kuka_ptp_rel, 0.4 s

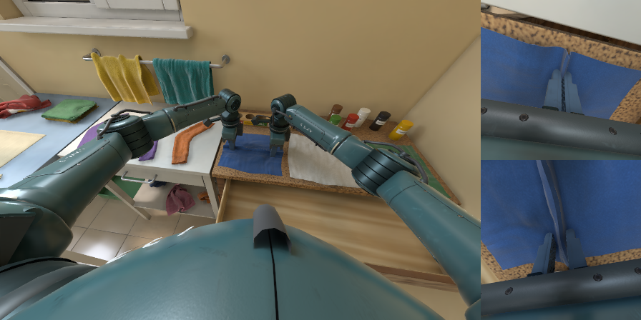R joints 66 8 -67 56 -120 91 -46, 566 -58 793, 0 0 -100, 100 -1 0, 16. L joints 72 16 -79 59 72 -85 -48, 575 110 793, 1 -1 -100, 100 0 1, 2. Torso joints 347. Base. Camera 105 11 1271, 64 9 -76, 14 -99 0

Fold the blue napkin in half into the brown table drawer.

R: PTP_REL {A1 0.07, A2 -0.22, A3 -0.02, A4 -0.35, A5 0.03, A6 -0.10, A7 -0.17}
R: GRIP(10.9)
L: GRIP(0.0)
